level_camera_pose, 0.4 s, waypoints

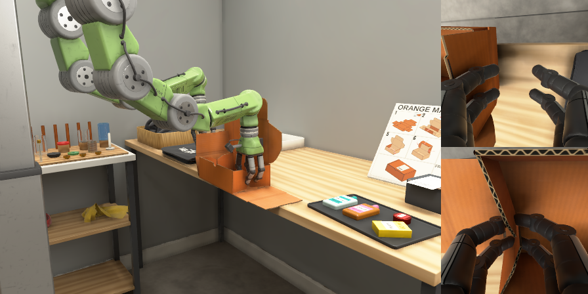R 96 358 1171, 3 100 3, -53 -1 85, 0, tips 18 -7 146, 18 6 141, -18 6 145, -18 -6 145. L -66 274 1412, 13 96 -23, -49 26 83, 41, tips 19 30 147, 18 -27 146, -18 -28 146, -18 29 147. Base. Camera 1211, 0 21 98, 100 1 0
R524589543503600503447499585000t500500500i500500500m500500500r500500500 L483568603513596477451526583041t500500500i500500500m500500500r500500500 B500500500

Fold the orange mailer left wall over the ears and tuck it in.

R523595542500600501446499584000t500526483i500475486m500464476r500538475 L491565592513596477451526583042t500499500i500498500m500494502
